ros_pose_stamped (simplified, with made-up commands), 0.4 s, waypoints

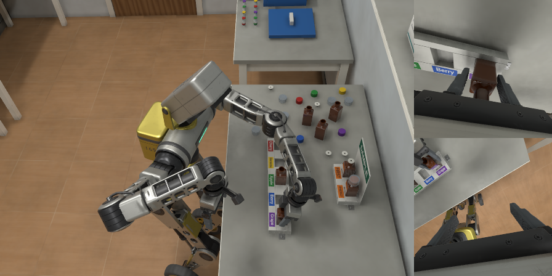R 281 -290 326, 0 0 -100, 0 -100 0, 110. L 453 -93 59, -30 -9 -95, 29 -96 0, 58. Base. Camera 588 -893 1469, -30 58 -76, 92 37 -8
right_pose: {position: {x: 0.2806, y: -0.2903, z: 0.3256}, orientation: {x: -1.000, y: 0.000, z: 0.000, w: 0.000}}
right_gripper: {position: 0.1100}
left_pose: {position: {x: 0.4526, y: -0.0926, z: 0.0591}, orientation: {x: 0.977, y: 0.147, z: -0.156, w: 0.022}}
left_gripper: {position: 0.0579}
base: {forward: 0.0000, left: 0.0000, turn_left: 0.000}

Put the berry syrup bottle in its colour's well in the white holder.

left_pose: {position: {x: 0.4515, y: -0.0819, z: 0.1268}, orientation: {x: 0.977, y: 0.147, z: -0.154, w: 0.024}}
